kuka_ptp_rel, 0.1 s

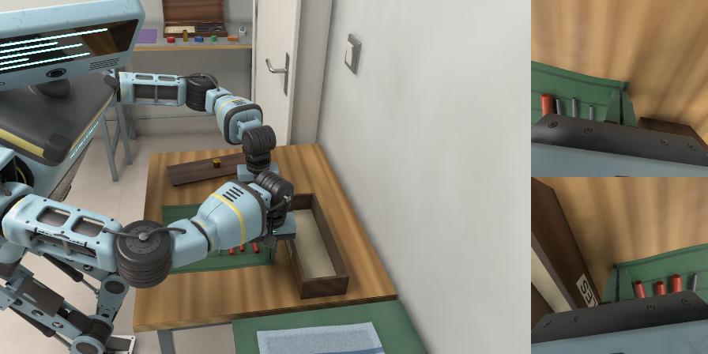R joints 110 16 -80 65 77 -92 -54, 625 -106 14, 0 -1 -100, -98 -20 0, 2. L joints 114 22 -88 79 84 -88 -21, 581 104 13, 0 0 -100, 98 20 0, 2. Torso joints 345. Base. Camera 621 -840 787, -2 81 -59, 100 4 3

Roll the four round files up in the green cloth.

R: PTP_REL {A1 0.15, A2 0.09, A3 0.11, A4 0.23, A5 0.07, A6 -0.17, A7 0.06}
R: GRIP(0.0)
L: PTP_REL {A1 0.10, A2 0.27, A3 0.20, A4 0.44, A5 0.04, A6 0.07, A7 0.15}
L: GRIP(0.0)
